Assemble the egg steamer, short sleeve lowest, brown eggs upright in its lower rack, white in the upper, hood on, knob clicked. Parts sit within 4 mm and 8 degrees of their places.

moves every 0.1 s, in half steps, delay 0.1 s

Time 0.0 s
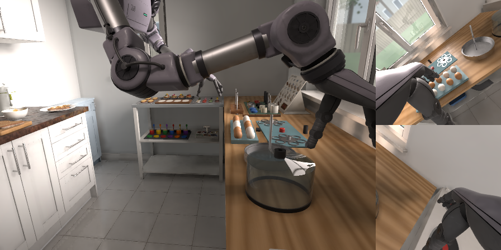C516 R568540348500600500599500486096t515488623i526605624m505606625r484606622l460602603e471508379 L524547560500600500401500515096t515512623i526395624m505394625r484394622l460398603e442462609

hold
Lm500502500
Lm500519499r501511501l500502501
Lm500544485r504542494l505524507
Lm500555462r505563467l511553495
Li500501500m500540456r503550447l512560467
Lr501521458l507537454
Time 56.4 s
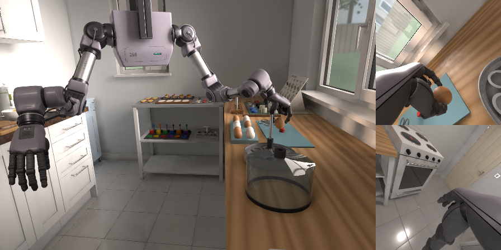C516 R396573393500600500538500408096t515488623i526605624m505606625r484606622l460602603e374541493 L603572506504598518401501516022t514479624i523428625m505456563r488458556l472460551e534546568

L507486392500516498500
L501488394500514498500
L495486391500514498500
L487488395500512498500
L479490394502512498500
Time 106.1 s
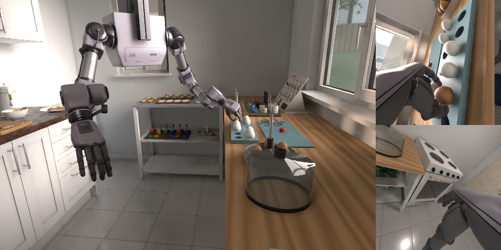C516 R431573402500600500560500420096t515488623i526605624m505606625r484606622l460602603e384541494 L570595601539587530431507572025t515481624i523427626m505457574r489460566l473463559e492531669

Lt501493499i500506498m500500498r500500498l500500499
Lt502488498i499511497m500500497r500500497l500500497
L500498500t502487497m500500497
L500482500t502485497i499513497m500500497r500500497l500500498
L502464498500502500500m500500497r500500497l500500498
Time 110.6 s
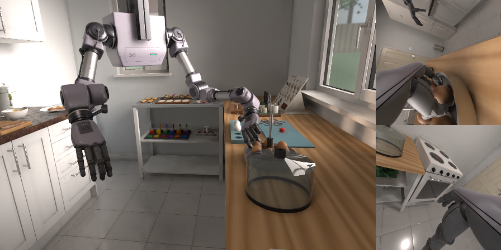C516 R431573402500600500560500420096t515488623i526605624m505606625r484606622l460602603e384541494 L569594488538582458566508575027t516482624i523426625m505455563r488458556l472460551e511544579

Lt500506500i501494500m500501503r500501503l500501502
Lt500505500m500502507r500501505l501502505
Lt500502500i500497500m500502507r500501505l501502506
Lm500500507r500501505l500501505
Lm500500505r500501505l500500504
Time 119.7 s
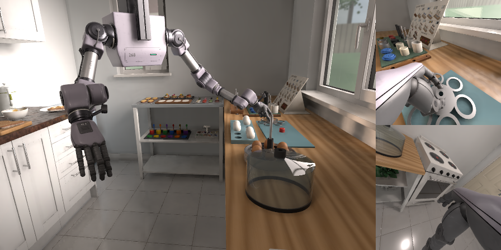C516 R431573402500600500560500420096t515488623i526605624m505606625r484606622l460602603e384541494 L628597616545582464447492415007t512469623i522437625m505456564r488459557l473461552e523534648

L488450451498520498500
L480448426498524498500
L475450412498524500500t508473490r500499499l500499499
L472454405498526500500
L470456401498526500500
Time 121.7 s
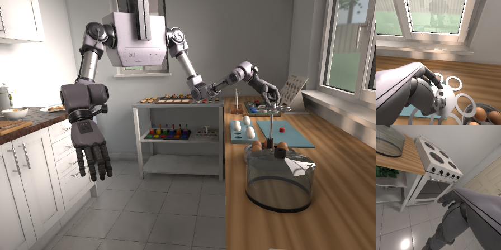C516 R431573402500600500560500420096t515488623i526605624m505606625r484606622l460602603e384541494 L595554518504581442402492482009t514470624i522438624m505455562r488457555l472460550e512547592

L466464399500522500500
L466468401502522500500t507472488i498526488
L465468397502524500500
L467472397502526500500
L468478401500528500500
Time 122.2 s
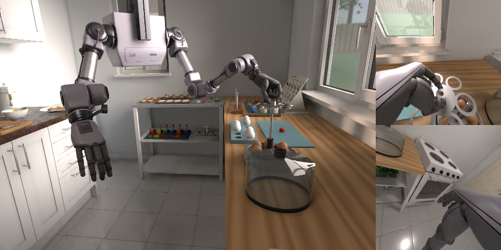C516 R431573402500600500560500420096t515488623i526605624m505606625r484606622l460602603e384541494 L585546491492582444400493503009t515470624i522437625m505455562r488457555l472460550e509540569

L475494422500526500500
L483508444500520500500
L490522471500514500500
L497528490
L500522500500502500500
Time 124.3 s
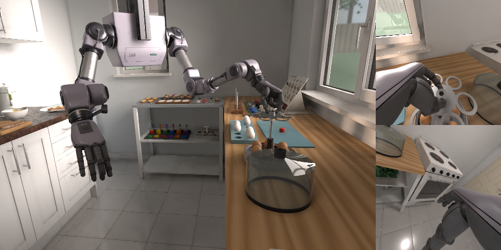C516 R431573402500600500560500420096t515488623i526605624m505606625r484606622l460602603e384541494 L581554478483584448402493519009t516470624i522437625m505455562r488457555l472460550e507536562

hold
L500504500
L500514500
L500532500
L500552500
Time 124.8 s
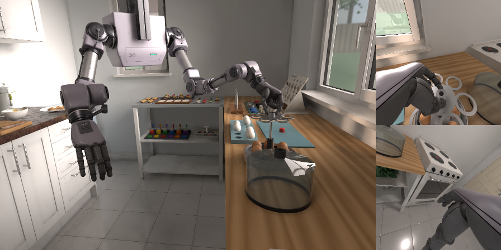C516 R431573402500600500560500420096t515488623i526605624m505606625r484606622l460602603e384541494 L580557478483584448402493519009t515470624i522437625m505455562r488457555l472460550e507537563

L500566500
L500574502
L500564502
L500550500
L500534500
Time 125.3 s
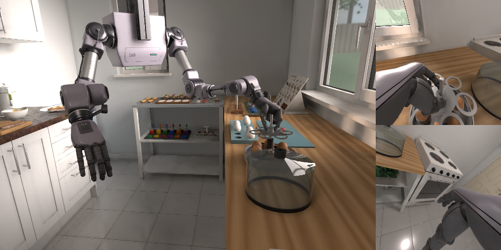C516 R431573402500600500560500420096t515488623i526605624m505606625r484606622l460602603e384541494 L580574478483584448402492519009t515470624i522437625m505455562r488457555l472460550e506539565

L502522500
L502516500t503484495i499515495
Lt500498500i500502500
L500502500t500501500i500499500
hold
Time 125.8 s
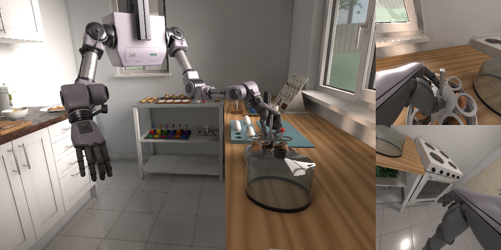C516 R431573402500600500560500420096t515488623i526605624m505606625r484606622l460602603e384541494 L581577478483584448402493519011t515472624i522436625m505455562r488457555l472460550e506539566

Lt500500499i500500499
Li500499500
Lt500504500i500496500
Lt501509500i501491500m500501505r500502504l500502504
Lt501508501i501492501m500501506r500503506l501503505
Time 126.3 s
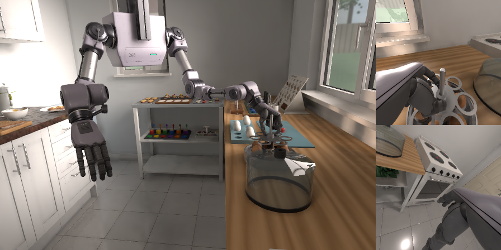C516 R431573402500600500560500420096t515488623i526605624m505606625r484606622l460602603e384541494 L581577478483584448402493519018t515476624i522431625m505456564r488458556l472460551e506539566

Lt500504501i500496501m500499507r500502508l501502506
Lm500500506l500501505
Lm500500505r500500504l500500504
Lm500501504
Lr500500502
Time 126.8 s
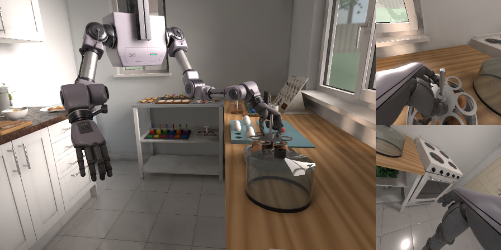C516 R431573402500600500560500420096t515488623i526605624m505606625r484606622l460602603e384541494 L581577478483584448402493519024t515480625i523427626m505457574r489460565l473462559e506539566

hold
L502494504
L503482510
L504474524500496500500
L504476547502486500500
L504484573502476500500t500502500i500498500
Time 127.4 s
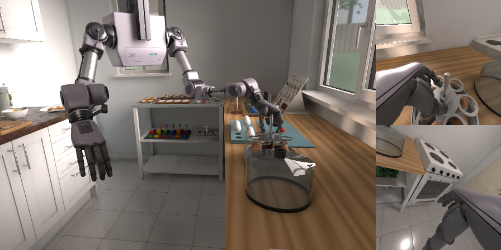C516 R431573402500600500560500420096t515488623i526605624m505606625r484606622l460602603e384541494 L581573483486584448401493515023t515480625i523427626m505457574r489460566l473462559e505541569

L504494595500472500500t500506500i501494500
L503502607500470500500
L503508611502468500500
L502508613502468500500
L503510611502468500500
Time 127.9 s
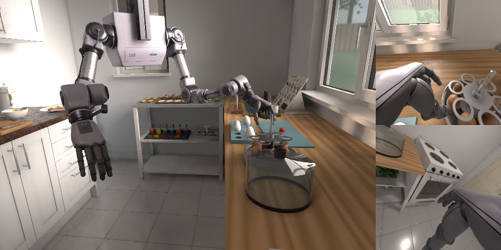C516 R431573402500600500560500420096t515488623i526605624m505606625r484606622l460602603e384541494 L583573510500584446401493488032t515486625i523421626m505457574r489460566l473462559e499551587

L503512611502468500500
L503512611502468500500
L503512611502468500500
L503512609502470500500
L503512607502470500500
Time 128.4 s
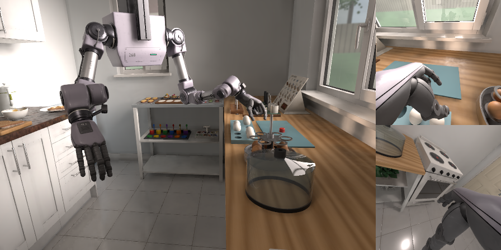C516 R431573402500600500560500420096t515488623i526605624m505606625r484606622l460602603e384541494 L584576542517585450410493458032t515486625i523421626m505457574r489460566l473462559e496555609

L503514609500468500500
L503514609500468500500
L503512611502468500500
L503510609502468502500
L503510607502468502500
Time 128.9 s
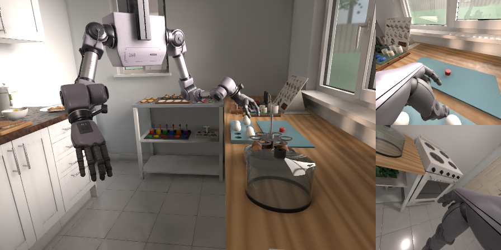C516 R431573402500600500560500420096t515488623i526605624m505606625r484606622l460602603e384541494 L585579568528585456424493436032t515486625i523421626m505457574r489460566l473462559e498551634

L503512609502468500500
L503512609502470500500
L503512607502470500500
L505512609502468502500
L503514607502468502500
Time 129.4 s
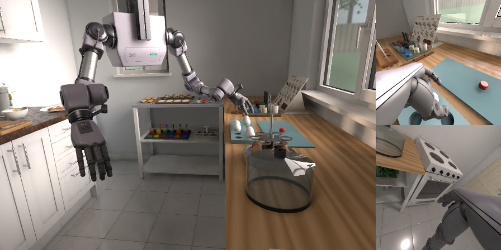C516 R431573402500600500560500420096t515488623i526605624m505606625r484606622l460602603e384541494 L587582597539586467445493417032t515486625i523421626m505457574r489460566l473462559e505537658

L504514597502470502500
L501516580502472500500
L502516550500480500500
L500514524500488502500
hold
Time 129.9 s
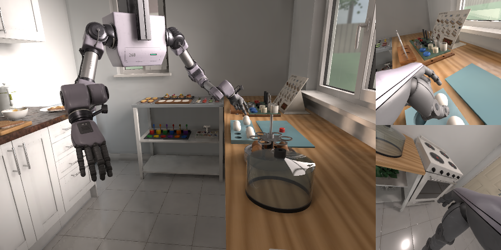C516 R431573402500600500560500420096t515488623i526605624m505606625r484606622l460602603e384541494 L587586615544587476463493407032t515486625i523421626m505457574r489460566l473462559e510526668

hold
hold
L500510500
L500520500
L500532500
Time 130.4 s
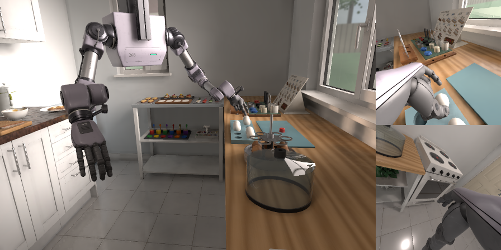C516 R431573402500600500560500420096t515488623i526605624m505606625r484606622l460602603e384541494 L587588615544587476464493407032t515486625i523421626m505457574r489460566l473462559e509528666

L498540500500498500500t500496500i500502500
L498536500t500493500i499506500
L498526500i499509500
L500514500t500495500i499506500
Lt500501500i499506500
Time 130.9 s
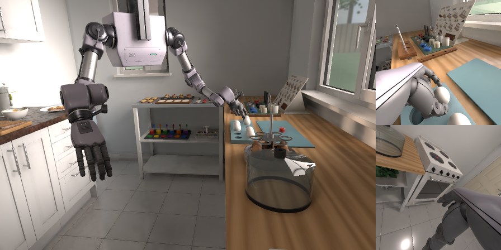C516 R431573402500600500560500420096t515488623i526605624m505606625r484606622l460602603e384541494 L587596615544587476464493407024t515481625i523428626m505457574r489460566l473462559e504535662

Lt500495499i499505499m500500499
L500500502t501489498i499510498m500500497r500500497l500500498
L500498500t501483497i499513496
L500484500m500500497r500500497l500500497
L500466500502502500500t502483497i499515496m500500497r500500497
L503450492500508500500m500500497l500500498
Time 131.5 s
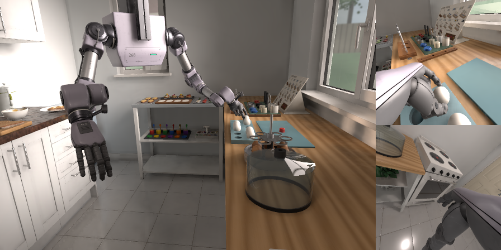C516 R431573402500600500560500420096t515488623i526605624m505606625r484606622l460602603e384541494 L587593615544587477464493407022t514480624i523429625m505457570r489460562l473462556e505532664

L506438478500514500500m500500497r500500497l500500498
L510438453498520500500
L514444427498524500500m500500497r500499497l500499498
L518454409498526502500
L518462401498528502500m500500497r500499498l500499498
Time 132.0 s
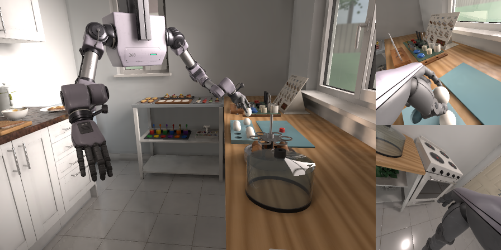C516 R431573402500600500560500420096t515488623i526605624m505606625r484606622l460602603e384541494 L589579603540587469450492414022t514480625i523429626m505456566r488459558l473462554e513529663

L519470397498528500500
L517474393498526500500m500499498r500499498l500499498
L515480389498526502500
L515486393498526502500
L515488391498528500500
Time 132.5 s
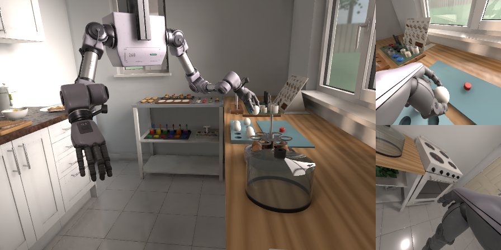C516 R431573402500600500560500420096t515488623i526605624m505606625r484606622l460602603e384541494 L593572576529587459431490429022t514480625i523429626m505456563r488458556l472461551e510546637

L513490391500526500500
L511492389500526502500
L511494391498526502500
L509494392498526502500
L509494392498526502500t504484497r500499500l500499500
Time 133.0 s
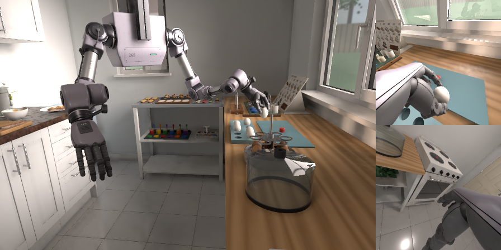C516 R431573402500600500560500420096t515488623i526605624m505606625r484606622l460602603e384541494 L596570547518587453416489447022t514480625i523429626m505455563r488458556l472460551e510551608

L507494388498526500500
L507496392500524500500
L503496390500526502500
L503494390500526502500
L502494388498526502500
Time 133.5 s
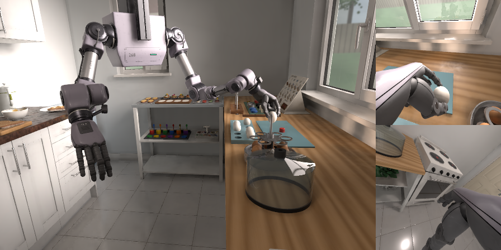C516 R431573402500600500560500420096t515488623i526605624m505606625r484606622l460602603e384541494 L597569517505587450406487469022t515480625i523429626m505455563r488457556l472460551e512545583

L501494390500524502500
L499492390500524502500
L499492392500524500500
L497494395500524502500
L496496405500522502500
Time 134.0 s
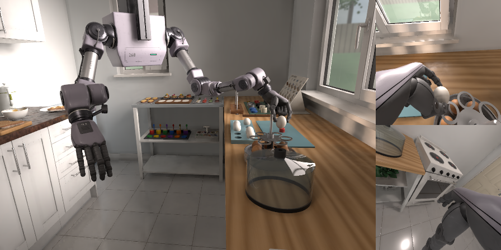C516 R431573402500600500560500420096t515488623i526605624m505606625r484606622l460602603e384541494 L596567486491587451401485493022t515480625i523429626m505455563r488457556l472460551e516532562

L498500432500516502500
L497506460500510500500
L499508484500506500500
hold
hold
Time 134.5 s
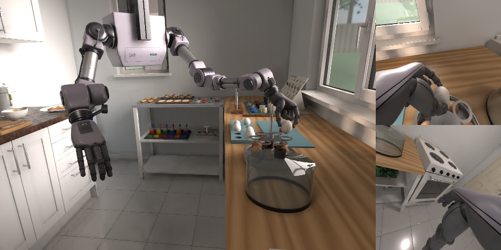C516 R431573402500600500560500420096t515488623i526605624m505606625r484606622l460602603e384541494 L595568475486587452401485502022t515480625i523429626m505455563r488457556l472460551e518523555

hold
hold
hold
L500514500
L500530500
L500536500498500500500
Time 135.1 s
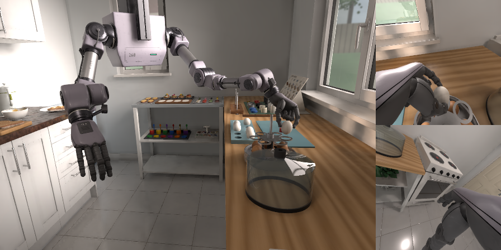C516 R431573402500600500560500420096t515488623i526605624m505606625r484606622l460602603e384541494 L596570475486587452401485502022t515480625i523429626m505455563r488457556l472460551e518524555

L500532498
L500528500
L500520500t502488498i499511498
L500512500t501496499i500504499
L500506500t500501500i500499500
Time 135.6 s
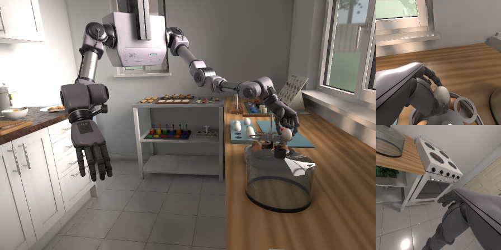C516 R431573402500600500560500420096t515488623i526605624m505606625r484606622l460602603e384541494 L596577475486586451401485502023t515480625i523429626m505455563r488457556l472460551e518523555

hold
Li500499500
Lt499500500i500499500
Lt500502500i500497500
Lt500506500i501493500m500501503r500501503l500501502
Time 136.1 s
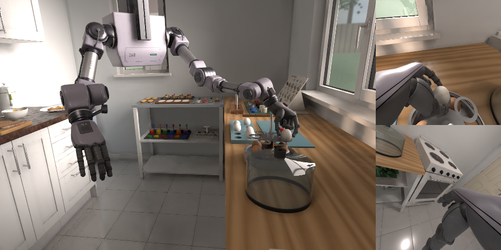C516 R431573402500600500560500420096t515488623i526605624m505606625r484606622l460602603e384541494 L596577475486586452401485502027t515483625i523427626m505455563r488457556l472460551e518523555

Lt500506500m500500506r500503506l500501504
Lt500503500m500500506r500503507l500501504
Lm500500506r500502506l500501505
Lt500499500m500501505r500500504
Lr500500503l500501503
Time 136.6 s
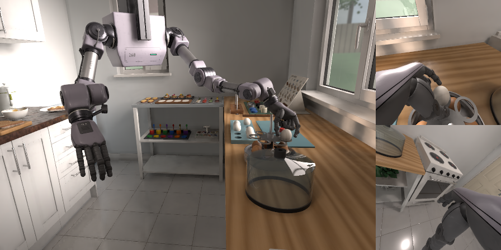C516 R431573402500600500560500420096t515488623i526605624m505606625r484606622l460602603e384541494 L596577475486586452401485502034t515487625i523420626m505456572r489460564l473461557e518523555

Lm500500502l500501502
hold
hold
L500486500m500500501
L500470500
L501464506502498500500
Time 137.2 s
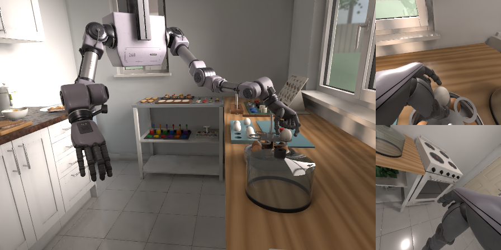C516 R431573402500600500560500420096t515488623i526605624m505606625r484606622l460602603e384541494 L596574475486586451401485502033t515487625i523420626m505457574r489460566l473462559e518524555

L501468516504498500500
L503478540506496499500
L503492564510496499500
L501506588512494497500
L501510600512494497500
